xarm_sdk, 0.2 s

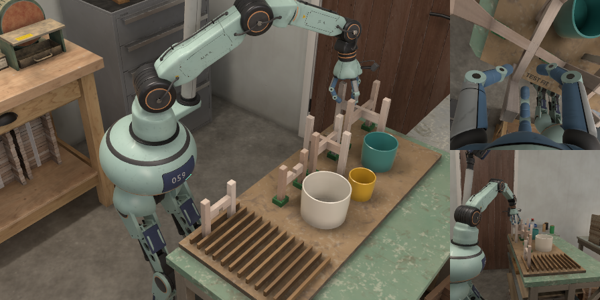R 362 548 169, 19 0 -98, -3 -100 0, 46, tips 0 -32 146, 27 15 147, -26 15 146. Base. Camera 1064 -888 1118, -53 59 -61, 75 66 -1
arm.set_servo_cartesian([362.4, 548.2, 169.1, -179.7, -10.7, -1.7])
arm.set_gripper_position(275)
arm.move_thumb(0.0, -31.6, 146.4)
arm.move_index(26.7, 15.3, 146.6)
arm.move_middle(-26.3, 15.3, 146.2)
base.move(0.0, 0.0, 0.0)

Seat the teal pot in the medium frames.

arm.set_servo_cartesian([376.6, 541.5, 217.1, -178.2, -12.2, -1.5])
arm.set_gripper_position(353)
arm.move_thumb(0.0, -39.6, 146.4)
arm.move_index(34.7, 20.3, 146.6)
arm.move_middle(-34.3, 20.3, 146.2)
base.move(0.1, 0.0, 0.0)
